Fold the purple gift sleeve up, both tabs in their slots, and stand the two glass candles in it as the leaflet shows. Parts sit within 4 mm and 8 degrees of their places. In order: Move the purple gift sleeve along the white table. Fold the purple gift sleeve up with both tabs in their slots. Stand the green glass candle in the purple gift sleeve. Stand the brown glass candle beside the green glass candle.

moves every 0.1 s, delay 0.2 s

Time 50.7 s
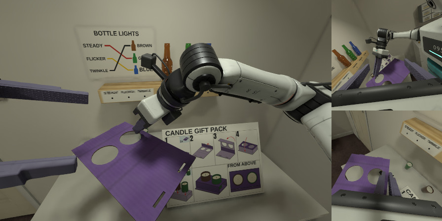C528 R478562332446575539558500581013e585534319 L467531294587528540533526409128e386579238

R478527491500501500500
R474532490
R471536489500501500500
R469538489
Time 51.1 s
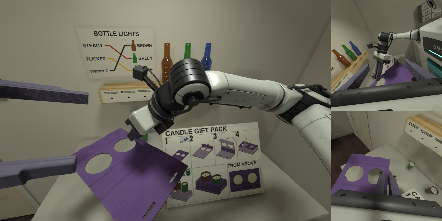C528 R472569330446575539559500581013e580536321 L467531294587528540533526409128e386579238

R468539489500502501500
R468540490500502501500e465519504
R469540492500502500500e464518501 Le500500500
R469541493500502500500e465519499
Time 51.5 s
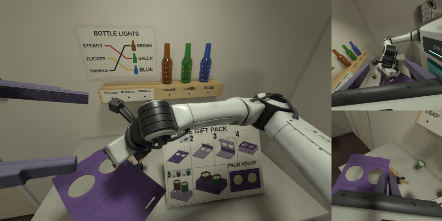C528 R459586325447575540560500580013e564543324 L467531294587528540533526409128e386579238

R468541495500503501500e464522496
R468541498500503501500e464524493
R469541502500504500500e467526491
R470540507501505500500e469525489
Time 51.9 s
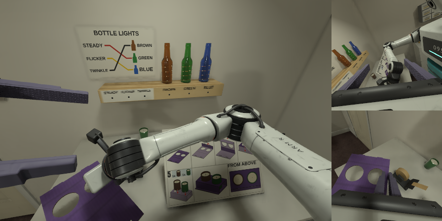C528 R445604322449575542563500577013e548552323 L467531294587528540533526409128e386578238

R472539516501507501500e470523487
R474536524500508501500
R478532528500509501500
R483529528500508501500
